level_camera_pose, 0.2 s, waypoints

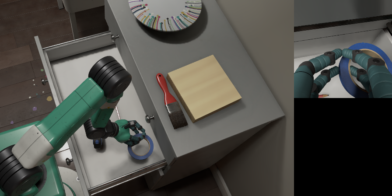R 103 1279 417, 74 66 13, 20 -4 -98, 0, tips 19 -8 146, 18 5 146, -18 16 147, -18 -14 146. Camera 1964, 9 90 42, 99 -10 0
R526820354574566513520496402000t500500500i500500500m500500500r500500500

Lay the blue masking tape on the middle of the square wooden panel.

R523811355575566507515493401000t500502499i500496499m500493498r500504499
